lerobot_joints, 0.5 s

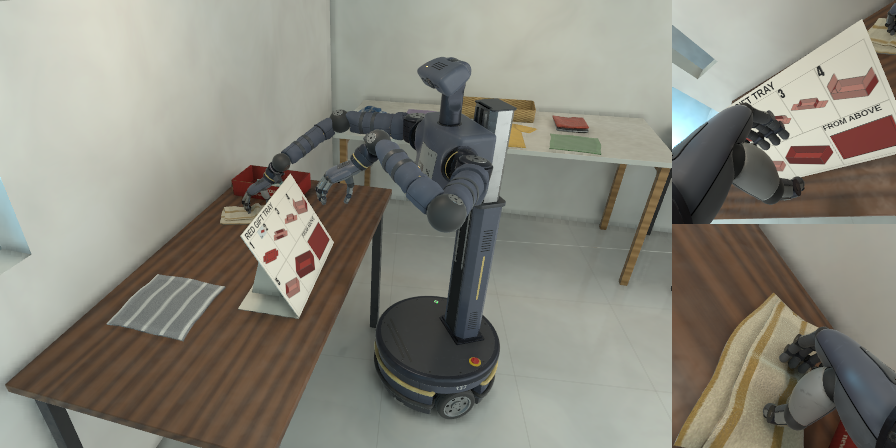R joints 88 43 -110 72 65 -39 51, 698 -316 800, 2 0 -100, 100 -8 2, 57, tips 15 10 124, 21 82 125, 4 82 125, -12 81 121, -28 83 109. L joints 98 55 -73 128 71 -84 60, 479 157 1055, 10 -2 -99, -97 23 -11, 52, tips 15 -13 124, 21 -80 125, 4 -80 126, -13 -81 122, -27 -83 110. Torso joints 615. Base. Camera 753 1405 1703, -19 -85 -50, -97 22 -1
{"right_j1.pos": 88.1, "right_j2.pos": 43.5, "right_j3.pos": -110.3, "right_j4.pos": 71.6, "right_j5.pos": 64.7, "right_j6.pos": -39.4, "right_j7.pos": 50.7, "right_grip.pos": 59, "right_thumb_x.pos": 14.5, "right_thumb_y.pos": 10.5, "right_thumb_z.pos": 124.1, "right_index_x.pos": 20.6, "right_index_y.pos": 82.3, "right_index_z.pos": 125.5, "right_middle_x.pos": 3.8, "right_middle_y.pos": 82.1, "right_middle_z.pos": 125.0, "right_ring_x.pos": -12.5, "right_ring_y.pos": 81.3, "right_ring_z.pos": 121.4, "right_little_x.pos": -27.8, "right_little_y.pos": 83.3, "right_little_z.pos": 108.8, "left_j1.pos": 97.6, "left_j2.pos": 54.7, "left_j3.pos": -72.8, "left_j4.pos": 128.0, "left_j5.pos": 70.6, "left_j6.pos": -84.2, "left_j7.pos": 59.8, "left_grip.pos": 54, "left_thumb_x.pos": 15.0, "left_thumb_y.pos": -13.2, "left_thumb_z.pos": 124.5, "left_index_x.pos": 21.0, "left_index_y.pos": -80.0, "left_index_z.pos": 125.4, "left_middle_x.pos": 3.9, "left_middle_y.pos": -80.2, "left_middle_z.pos": 125.8, "left_ring_x.pos": -12.9, "left_ring_y.pos": -80.5, "left_ring_z.pos": 121.5, "left_little_x.pos": -27.4, "left_little_y.pos": -82.8, "left_little_z.pos": 109.6, "t1.pos": 615.4, "forward.pos": 0.0, "left.pos": 0.0, "turn_left.pos": 0.0}

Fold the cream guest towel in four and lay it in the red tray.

{"right_j1.pos": 87.8, "right_j2.pos": 43.4, "right_j3.pos": -110.5, "right_j4.pos": 71.5, "right_j5.pos": 64.5, "right_j6.pos": -39.2, "right_j7.pos": 50.9, "right_grip.pos": 8, "right_thumb_x.pos": 17.0, "right_thumb_y.pos": 43.9, "right_thumb_z.pos": 118.8, "right_index_x.pos": 20.7, "right_index_y.pos": 63.0, "right_index_z.pos": 123.5, "right_middle_x.pos": 3.9, "right_middle_y.pos": 69.6, "right_middle_z.pos": 124.0, "right_ring_x.pos": -12.5, "right_ring_y.pos": 71.0, "right_ring_z.pos": 121.4, "right_little_x.pos": -27.8, "right_little_y.pos": 73.3, "right_little_z.pos": 108.7, "left_j1.pos": 97.6, "left_j2.pos": 54.7, "left_j3.pos": -72.8, "left_j4.pos": 127.9, "left_j5.pos": 70.7, "left_j6.pos": -84.3, "left_j7.pos": 59.8, "left_grip.pos": 54, "left_thumb_x.pos": 15.2, "left_thumb_y.pos": -13.0, "left_thumb_z.pos": 124.5, "left_index_x.pos": 21.1, "left_index_y.pos": -79.7, "left_index_z.pos": 125.4, "left_middle_x.pos": 3.9, "left_middle_y.pos": -80.2, "left_middle_z.pos": 125.8, "left_ring_x.pos": -12.9, "left_ring_y.pos": -80.7, "left_ring_z.pos": 121.5, "left_little_x.pos": -27.3, "left_little_y.pos": -82.8, "left_little_z.pos": 109.6, "t1.pos": 615.3, "forward.pos": 0.0, "left.pos": 0.0, "turn_left.pos": 0.0}
